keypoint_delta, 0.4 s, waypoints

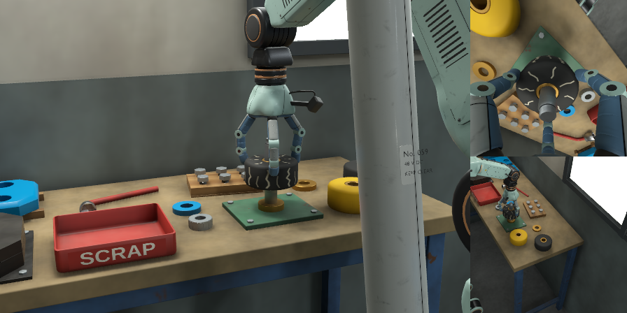R 64 269 992, 0 100 -1, -86 0 -50, 96, tips 0 -57 147, 48 26 147, -50 27 147. Base. Camera 377, -1 25 97, 100 2 0

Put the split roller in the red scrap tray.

R500416501488501493513501508t500521498i467483492m535483493 B500500500
